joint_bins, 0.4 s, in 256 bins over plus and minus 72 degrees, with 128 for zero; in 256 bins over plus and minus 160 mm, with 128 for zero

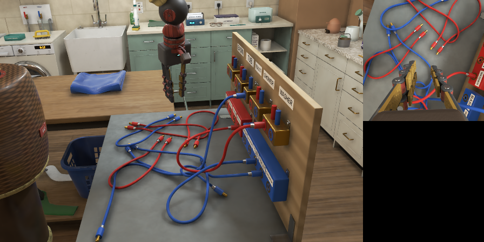R joints 2 34 18 92 22 39 -132, 640 44 265, -1 23 -97, 92 38 9, 31. Torso joints 478. Base. Camera 593 -995 664, 5 90 -44, 100 -8 -4

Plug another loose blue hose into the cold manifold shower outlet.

119 125 137 137 131 119 115 60 128 128 128 128
